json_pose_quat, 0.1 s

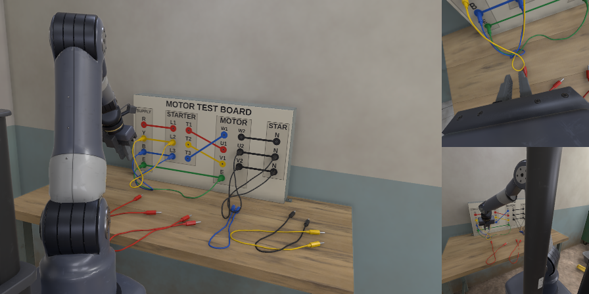R 518 192 165, 51 0 -86, 0 -100 0, 17. Base. Camera -459 -458 503, 92 30 -25, 32 -94 5
{"arm": {"position": [0.518, 0.192, 0.165], "rotation": [0.001, 0.965, 0.000, 0.262], "gripper": 0.017}, "base": [0.000, 0.000, 0.000]}

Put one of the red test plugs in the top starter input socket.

{"arm": {"position": [0.484, 0.177, 0.128], "rotation": [0.002, 0.966, 0.000, 0.259], "gripper": 0.000}}
